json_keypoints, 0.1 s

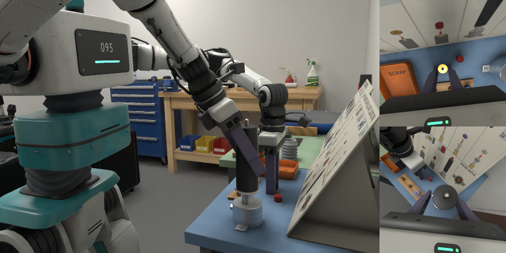R 478 30 940, 43 25 -87, 50 -86 0, 74. L 509 203 812, 0 0 -100, -12 -99 0, 31. Base. Camera 580 -641 1167, -34 92 -20, 94 33 -4
{"right": {"points": [425.9, 0.3, 1043.5, 454.3, 71.0, 939.6, 501.3, -10.0, 939.6]}, "left": {"points": [509.5, 203.1, 932.0, 506.3, 178.0, 812.0, 512.6, 228.4, 812.0]}, "base": [0.0, 0.0, 0.000]}

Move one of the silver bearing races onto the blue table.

{"right": {"points": [426.5, -0.5, 1043.5, 465.0, 52.9, 939.6, 491.9, 6.5, 939.6]}, "left": {"points": [509.5, 203.1, 931.0, 505.4, 170.6, 811.0, 513.6, 235.8, 811.0]}}
